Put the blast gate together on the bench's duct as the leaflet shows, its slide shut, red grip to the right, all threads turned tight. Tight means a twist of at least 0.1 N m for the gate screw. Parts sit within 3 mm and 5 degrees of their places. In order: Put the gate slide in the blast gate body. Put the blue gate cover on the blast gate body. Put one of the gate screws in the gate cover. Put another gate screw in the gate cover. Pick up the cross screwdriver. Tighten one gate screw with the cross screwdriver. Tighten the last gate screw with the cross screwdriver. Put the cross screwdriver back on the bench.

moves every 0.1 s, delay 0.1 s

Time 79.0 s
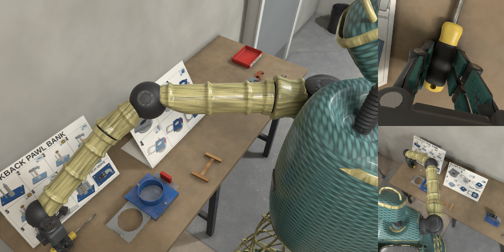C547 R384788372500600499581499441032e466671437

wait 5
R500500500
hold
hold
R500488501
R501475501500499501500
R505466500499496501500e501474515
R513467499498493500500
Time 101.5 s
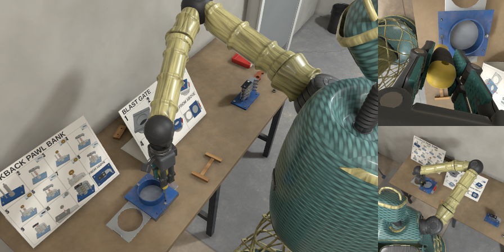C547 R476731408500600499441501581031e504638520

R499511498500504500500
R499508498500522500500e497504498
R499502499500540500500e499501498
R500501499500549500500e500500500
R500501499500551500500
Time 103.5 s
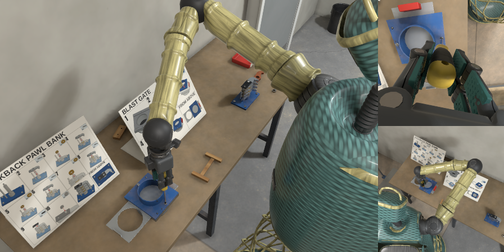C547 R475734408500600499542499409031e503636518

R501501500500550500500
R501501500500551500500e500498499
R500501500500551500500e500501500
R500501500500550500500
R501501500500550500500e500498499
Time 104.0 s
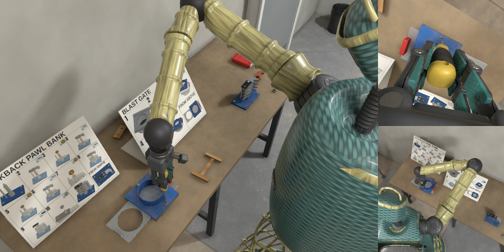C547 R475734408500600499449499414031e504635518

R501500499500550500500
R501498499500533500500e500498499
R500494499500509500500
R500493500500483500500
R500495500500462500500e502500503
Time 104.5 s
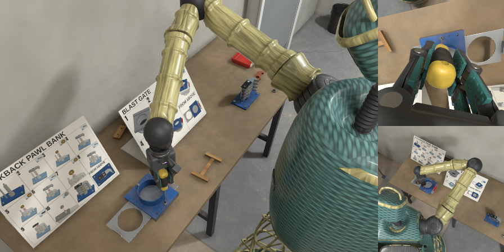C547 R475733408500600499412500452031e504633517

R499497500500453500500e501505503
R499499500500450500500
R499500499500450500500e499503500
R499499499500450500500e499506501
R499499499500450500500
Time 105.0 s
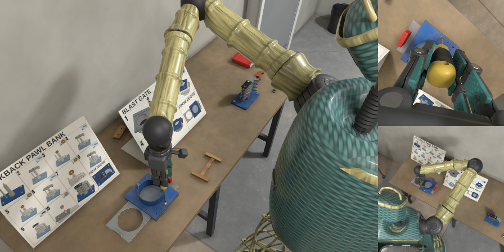C547 R475732408500600499484499401031e504634518

R499499499500450501500e500503501
R500499499500450501500
R500500499500450500500e500503502
R500499499500450500500e499505500
R500499498500451500500e499505501
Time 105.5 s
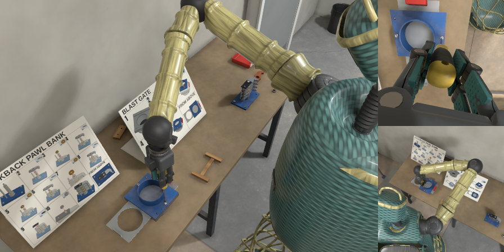C547 R475732408500600499572499430031e504636518

R500499498500450500500
R500500499500450500500e499503499
R501500499500450500500e500505502
R501500499500450500500
R501499499500450501500e500502501
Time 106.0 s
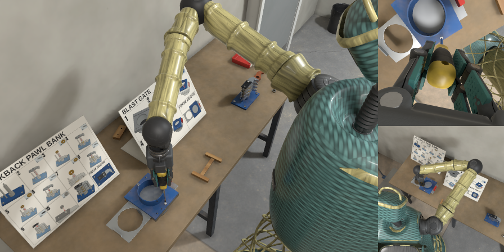C547 R475732407500600499598500519031e504638519

R501499499500450500500
R501499500500450500500e501504502
R501499500500450500500
R502500500500450500500e500504501
R501499499500450500500
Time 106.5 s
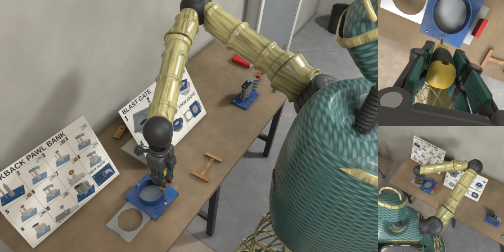C547 R475732407500600500541500591031e504638519

R501499500499450500500e502504503
R501499500499450500500e502505503
R501500501500450500500e501504503
R501500501500459500500
R500500500500479500500
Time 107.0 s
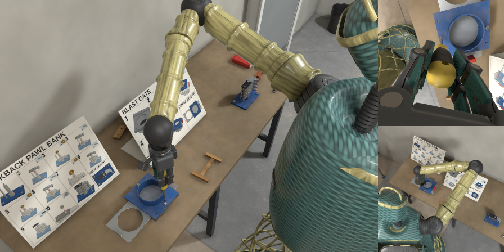C547 R476731407500600499450501587031e504640520

R500499499
hold
hold
R500506500
R500511499500503500500
R500508498500521500500e497506498
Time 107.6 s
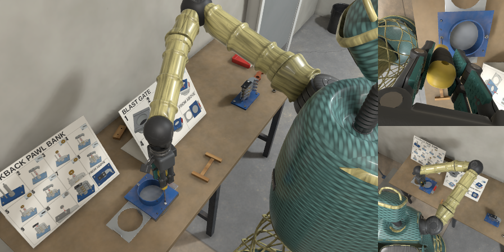C547 R476732407500600499441501581031e504640520

R500502498500541500500e499503500
R500501498500550500500e499501499
R500501499500551500500e499501498
R499501499500550500500
R499501500500551500500e500500500
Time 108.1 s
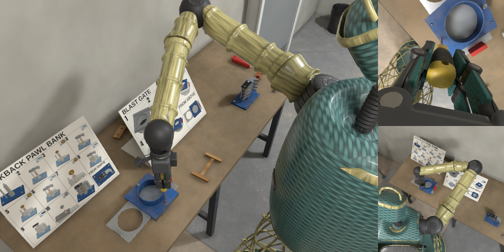C547 R476734407500600499508501600031e503642519

R499501500500551500500
R499501500500551500500e500500500
R499501500500551500500e500501500
R499501500500551500500e500500500
R499501500500551500500e500499500
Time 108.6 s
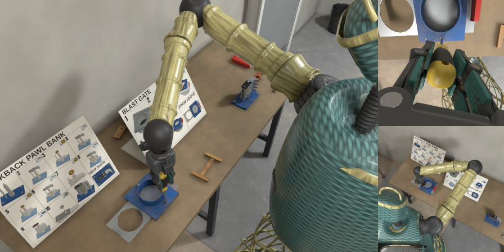C547 R475734407500600499587501550031e503641519

R499501500500551500500
R500501500500551500500e500499500
R500501501500551500500
R500501501500550500500e501501502
R500501501500550499500
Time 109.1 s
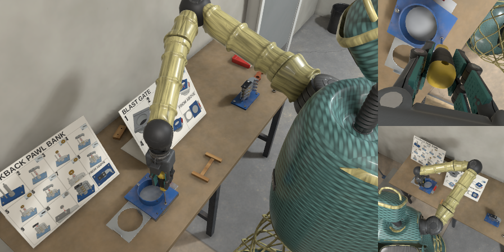C547 R475734407500600499590500456031e503639519

R500501501500551499500e501500502
R501501500500551500500
R501501500500551500500e500500500
R501501500500550499500
R501501500499550499500e501500500
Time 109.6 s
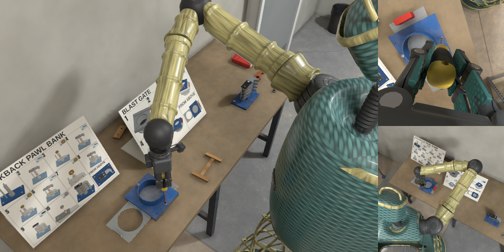C547 R475734408499600500514500401031e503639519

R501501500500551500500e501501502
R501501499500551500500
R501501499500550500500e500500501
R501501499500550500500
R501498500499533500500
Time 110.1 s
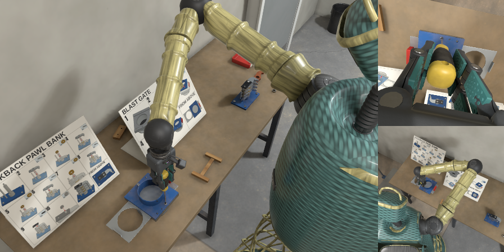C547 R475735408500600500426500432031e503638519

R500494500499509500500e503498502
R500493499500483500500e501501501
R500495499500462500500e500503500
R499497500500452500500e501502502
R498498500500450500500
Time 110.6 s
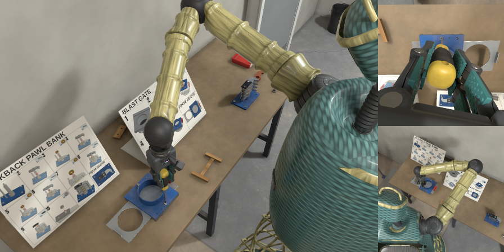C547 R476733408500600499421499439031e504638519

R499499500500450500500e500502501
R500499499500451500500
R499500499500451501500e499504499
R499499499500450501500
R500500499500450500500e499503499
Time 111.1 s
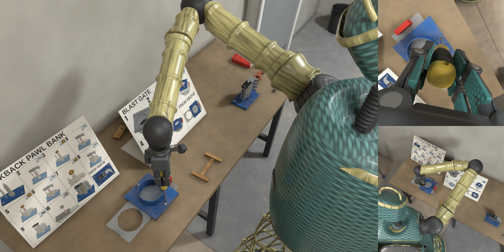C547 R475732408500600499513499401031e504638520

R500499498500450500500e499504500
R499499498500450500500e499504500
R499499499500450500500
R501500499500450500500e499501499
R501500498500450501500e499504500
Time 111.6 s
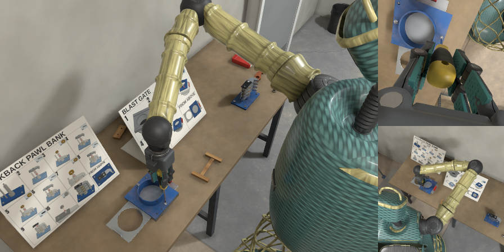C547 R475732407500600499589499454031e504639519

R501500499500450501500e500504501
R501499499500450500500e500503501
R501499499500450500500
R501499499500450500500e500501500
R501499499500450500500e500504501
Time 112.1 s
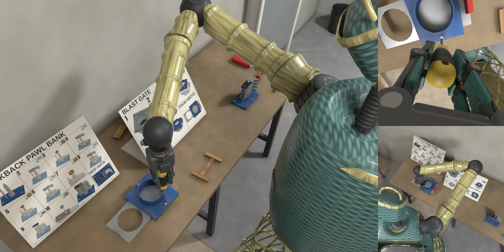C547 R475732407500600499589501546031e503641519

R501499500500450500500e500502500
R501499500500450500500e500503501
R501500500500450500500
R501500500500450500500e501501502
R501499500500450500500e501503502
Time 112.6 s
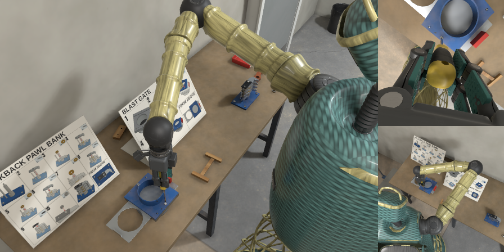C547 R475732407500600499513501599031e503642520

R501499500500450500500
R501500501500459500500e501501502
R501500500500480500500
R501499499500495500500
hold
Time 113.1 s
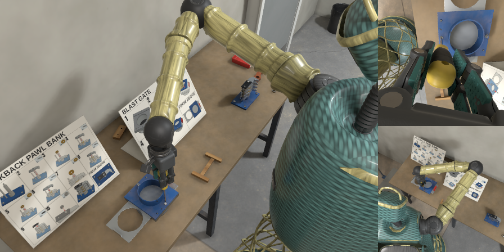C547 R476732407500600499441501581031e504643521

R500500500
R500503500
R500509499
R500510499500509500500
R499505499500530500500e499504500
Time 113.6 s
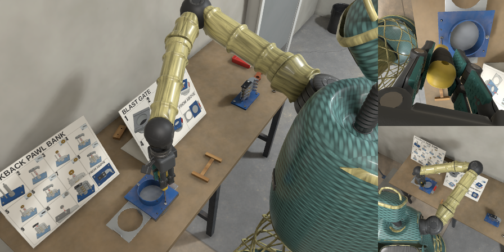C547 R476733407500600499441501581031e503643520

R499501499500545500500e500503501
R500501499500550500500e500502501
R499501499500551500500
R499501499500551500500e499499498
R499501499500551500500e500503501
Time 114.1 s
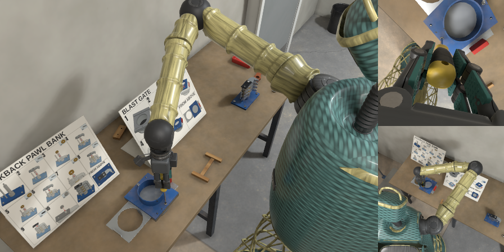C547 R476735407500600499515501599031e503644520

R499501500500551500500
R499501500500551500500e500501501
R499501500500550500500
R499501500500550500500e500500500
R499501500500551499500
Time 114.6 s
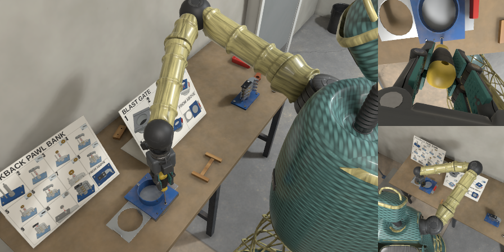C547 R475735407500600499590501543031e503644520

R499501501500551499500e500500499
R500501501500550500500e501502502
R501501501500550500500
R500501501500551499500e500499499
R500501500500551499500e500502500
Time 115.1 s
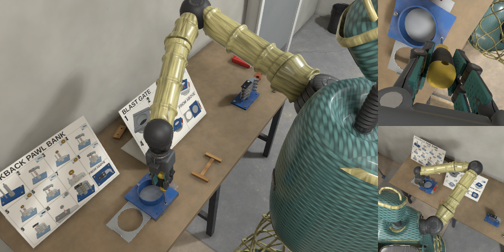C547 R475735407499600499587500450031e503643520

R501501500500550499500e500502500
R501501500500550499500e500501501
R501501500500551499500
R501501500500551499500e500501500
R501501500499551500500
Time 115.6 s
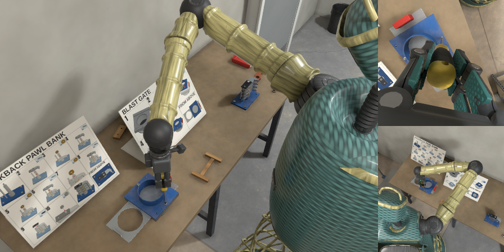C547 R475735408500600500507500400031e503642520

R501501500499550500500e502502503
R501501499499550500500
R501501499500550500500e500501501
R501500499500545500500
R500497499499524500500
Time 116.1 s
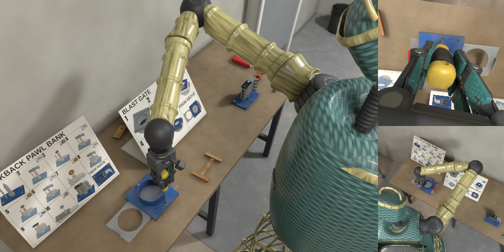C547 R476735408500600500422500438031e503642520

R500494500499499500500
R500493499499474500500e502499501
R500495499500457500500e501503502
R499498500500451500500e500503500
R498499500500450500500e500501500
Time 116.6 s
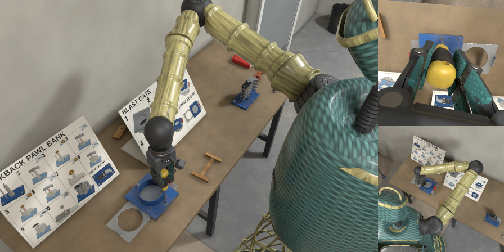C547 R476733408500600499432499427031e504642521

R499499500500450500500e499501498
R500499499500450501500e499502498
R499499499500450501500e500502501
R499500499500450500500
R500500499500450500500e499502499
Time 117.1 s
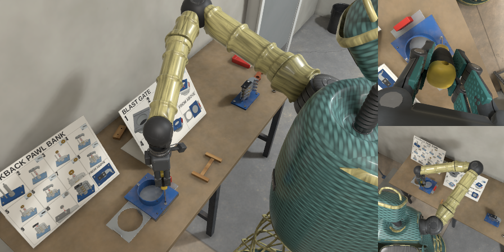C547 R475732408500600499521499402031e504642521

R500499498500450500500e499504500
R500499498500450501500
R500499498500450501500e499501499
R501499498500450500500
R501500499500450500500e499503499
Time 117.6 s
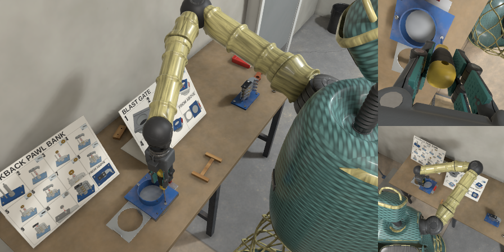C547 R475732407500600499592500461031e504643520

R500500499500450500500e500503502
R501500499500450500500e499503499
R501499499500450500500
R501499500500450501500e501501501
R501499500500450501500e501504502
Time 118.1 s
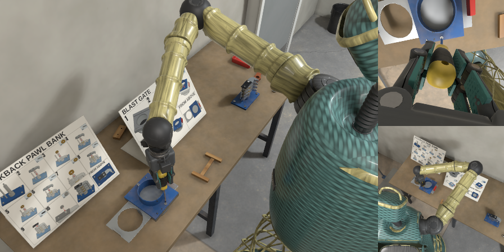C547 R475732407500600499585500553031e503643520

R502499500500450500500
R501499500500450500500e501501502
R501499500500450500500
R501500500500450500500e501502502
R501499500500450500500e500503500
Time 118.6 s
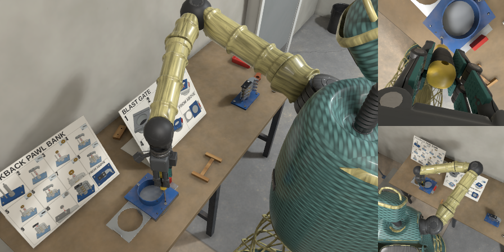C547 R476732407500600499504501600031e504644521

R501499501500452500500e501503501
R500499500500468500500
R500500499500487500500
hold
hold
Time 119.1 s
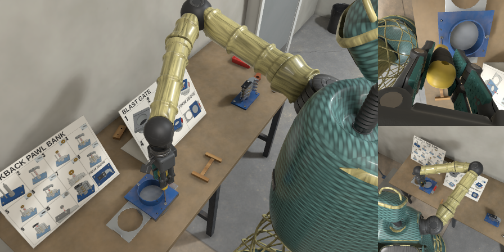C547 R476732407500600499441501580031e504645521

R500506500
R500512500500504500500
R500509499500522500500e498507500
R500502498500540500500e499504500
R500502499500549500500
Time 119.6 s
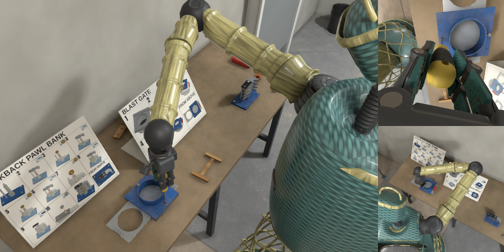C547 R476735407500600499453501588031e503647521

R499502499500551500500e499501499
R499502499500551500500e499504500
R499502499500551500500
R499502500499551500500e501501501
R499502500500551500500e501503503
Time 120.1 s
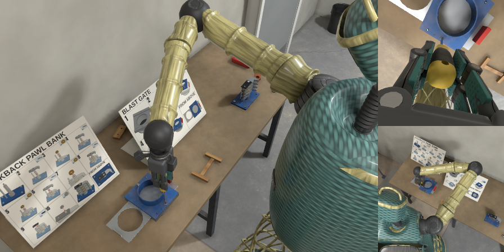C547 R475735407500600500544500590031e503646520

R499502500500552500500e500503501
R499502500500552500500
R499502500500551500500e500501500
R499502500500551500500e501504503
R500502500499551500500
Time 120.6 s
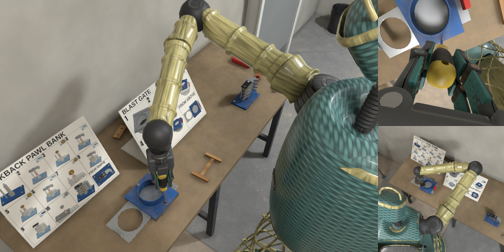C547 R475735407500600499597500523031e503646520

R500502500499552500500e502501503
R500502500500552500500e501505503
R500502501500551500500
R500502501499551500500e502502502
R500502501500551500500
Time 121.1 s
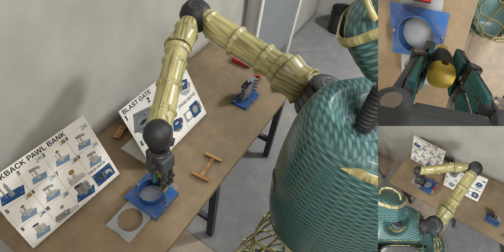C547 R475735407500600499567500426031e503646521

R501502500500551500500e500501500
R501502500500552500500e501503502
R501502500500551500500
R501502500499551500500e501502501
R501502500499552500500
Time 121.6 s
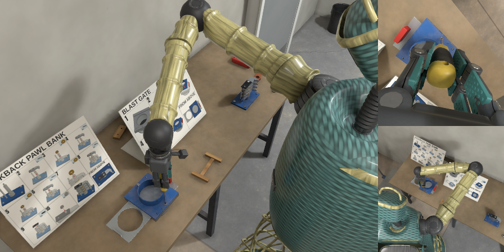C547 R475735408500600500477500403031e503646521

R501502500499552500500e502503503
R501502499500550500500
R501499499500533500500e500501500
R500496500499510500500
R500494500499484500500
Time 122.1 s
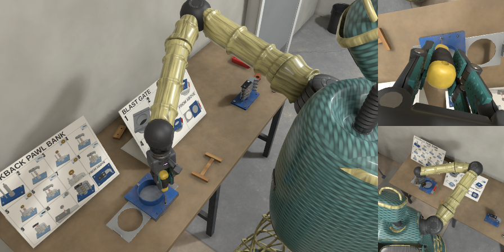C547 R476735408500600500411500454031e503646521

R499495500500463500500e501497501
R499497500500453500500e500500499
R499498499500450500500e500503501
R499499499500450500500
R499500500500450501500e500500500
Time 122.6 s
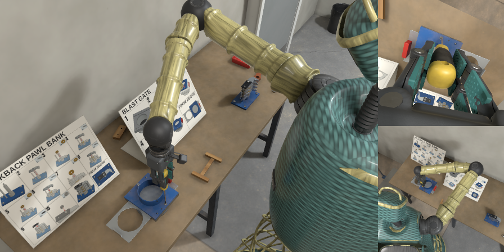C547 R475733408500600499457499410031e504646522

R499499499500450501500e500502500
R499499499500450500500
R499499499500450500500e499500498
R500499498500450500500e499503500
R500500498500450500500e498503498
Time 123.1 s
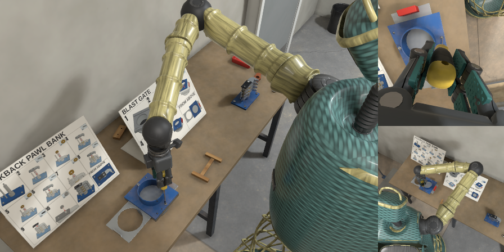C547 R475733408500600499550499413031e504646521

R500500499500450501500e499501498
R501499499500450501500e500499499
R501499498500450500500e499500499
R501499498500450500500e499502499
R501500499500450500500
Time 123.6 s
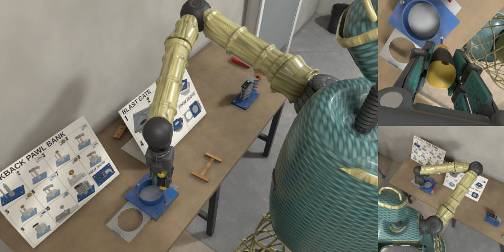C547 R475733407500600499600500491031e503647521

R501500499500450500500e500501501
R501499499500450500500
R501499500500450500500e500502500
R501499500500450501500
R502500500500450501500e501502501
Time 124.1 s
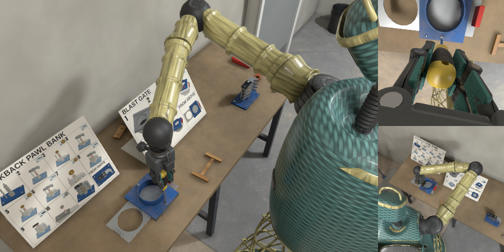C547 R475732407500600499565500576031e503647521

R501499500500450500500
R501499500500450500500e501502501
R501499500500450500500
R501500501500450500500e501502501
R500499500500460500500
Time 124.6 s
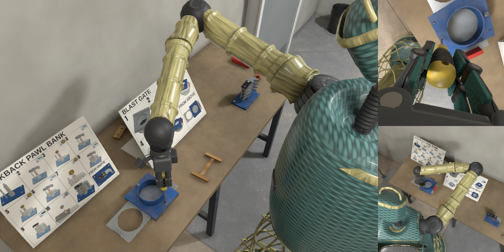C547 R476733407500600499474501597031e504647521

R501500500500480500500
R500499500
hold
R500499499500500500500
R500503500
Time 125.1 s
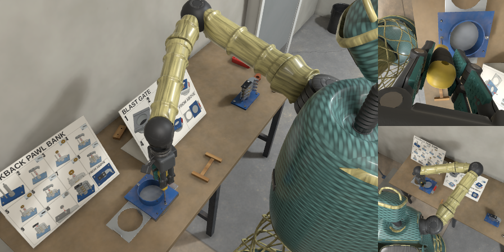C547 R476732407500600499441501581031e504647522

R500509500e499508501
R500510500500510500500e498510499
R500506499500530500500e498503498
R500502499500545500500e499501499
R500502499500550500500e499502498
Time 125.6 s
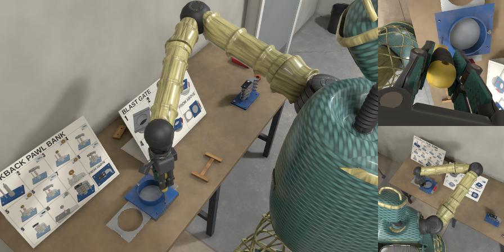C547 R476735407500600499459501591031e503649522

R499502499500551500500e499502499
R499502499500551500500
R499502499500551500500e499502500
R499502499500551500500
R499502500500551500500e500504501
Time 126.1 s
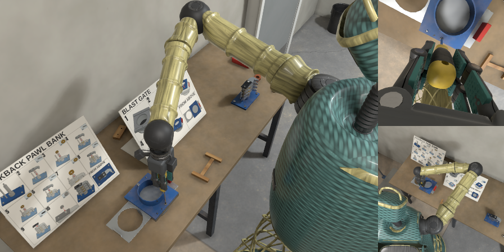C547 R475735407500600499551501586031e503649521

R499502500499551500500
R499502500499552500500e501503501
R499502500500551500500
R499502500500551500500e501502502
R499502500500551500500
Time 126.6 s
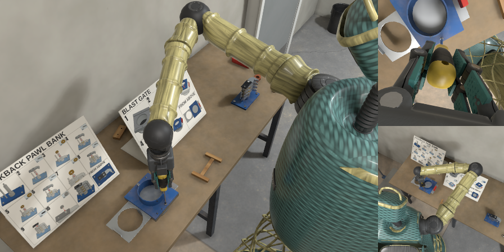C547 R475735407500600499600500506031e503649521

R500502501500551500500e501504502
R500502501500552500500
R500502501500552500500e501502501
R500502500500551500500
R500502500500551500500e500503500
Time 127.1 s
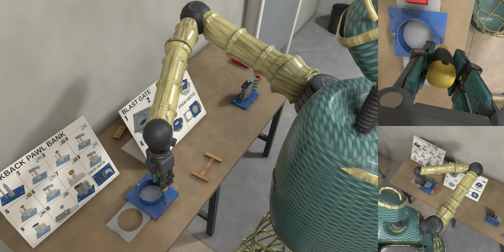C547 R475735408500600499568499427031e503650522

R500502500500551500500
R501502501499551500500e502504502
R501502501500551500500
R501502500500551500500e501502502
R500502500500551500500e500506500
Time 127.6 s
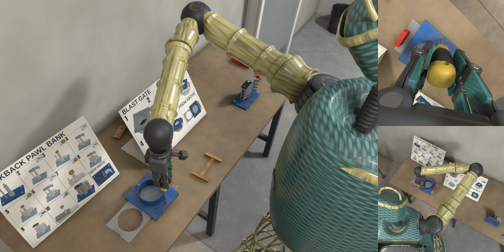C547 R475735408500600499469499405031e504650522

R501502500500552500500
R501502500500547500500e500501500
R500502500500529500500
hold
hold
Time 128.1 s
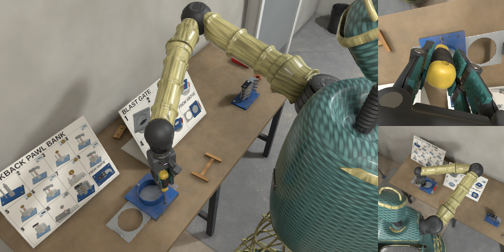C547 R476735408500600499410499456031e504651522

hold
R500496500500499500500
R500490500500494500500
R498482500500487500500
R498479501501480501500e503490501
